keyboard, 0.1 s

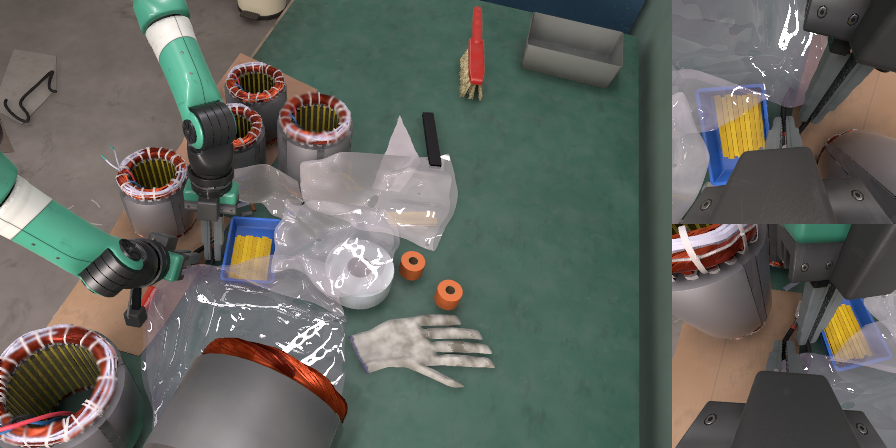R -200 814 561, 20 77 61, 95 0 -32, 6. L -160 816 573, -5 97 -24, -100 -4 3, 5. Base. Camera 832, 5 78 62, 100 -6 0

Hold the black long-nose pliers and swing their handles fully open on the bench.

R> a1 e1 x5 L> s1 x5
